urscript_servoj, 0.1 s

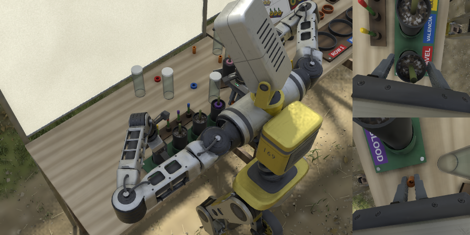R joints 101 56 -123 141 -103 53 -5, 268 -130 43, 0 30 -96, 100 0 0, 15. L joints 110 92 -114 138 -80 77 -55, 263 264 103, -5 -29 -96, -98 17 0, 74. Torso joints 416. Base. Camera -386 707 1261, 49 -39 -78, -65 -76 -3
servoj([1.7692, 0.9715, -2.1493, 2.4587, -1.8008, 0.9256, -0.0833]) # right
rq_move(219) # right
servoj([1.9228, 1.6020, -1.9962, 2.4144, -1.3892, 1.3517, -0.9628]) # left
rq_move(82) # left
set_torso([0.416])
set_base([0.000, 0.000, 0.0000])

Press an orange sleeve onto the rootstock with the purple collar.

servoj([1.8461, 0.9986, -2.0917, 2.4799, -1.6705, 0.9789, -0.1157]) # right
rq_move(255) # right
servoj([1.9405, 1.6036, -1.9685, 2.4168, -1.3579, 1.3819, -0.9552]) # left
set_base([0.000, 0.000, 0.0001])
